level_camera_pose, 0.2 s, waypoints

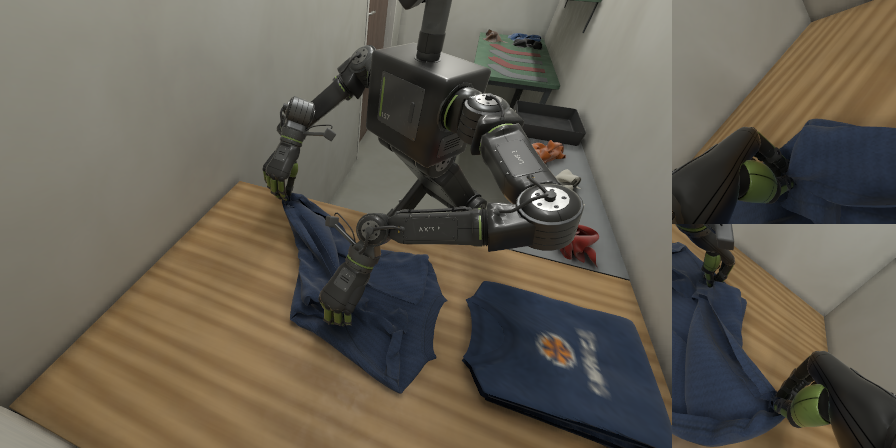R -126 558 708, -1 100 1, -49 0 -87, 0, tips 14 41 124, 17 55 125, 4 52 125, -12 48 122, -28 50 109. L 9 645 392, 1 100 0, 65 0 76, 0, tips 13 -41 125, 22 -50 126, 4 -52 126, -13 -47 121, -27 -49 109. Base. Camera 675, 1 69 73, 100 -2 0
R468639427499600501451500413000t500500500i500500500m500500500r500500500l500500500 L502661348501600500565500576000t500500500i500500500m500500500r500500500l500500500 B500500500

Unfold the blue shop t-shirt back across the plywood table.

R468639427500600500451500413000t506535481i503481492m502491495l500499500 Lt507462480i497521489m500511494
